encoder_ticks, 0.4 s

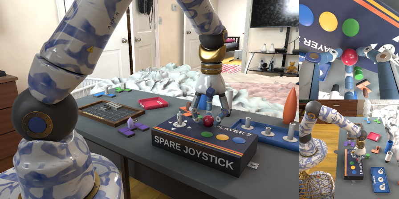R joints 64 29 34 104 -19 53 -85, 421 -267 82, 0 0 -100, 44 90 1, 34, tips 0 -25 146, 23 13 146, -21 12 146. Torso joints 511. Base. Camera -249 -310 367, 90 31 -31, 32 -95 -4
2771,2374,2438,3235,1828,2650,1081,34,0,-25,146,23,13,146,-21,12,146,511,0,0,2048

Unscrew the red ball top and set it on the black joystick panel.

2800,2343,2476,3214,1843,2704,1072,48,0,-33,146,29,17,146,-29,16,146,511,0,0,2048
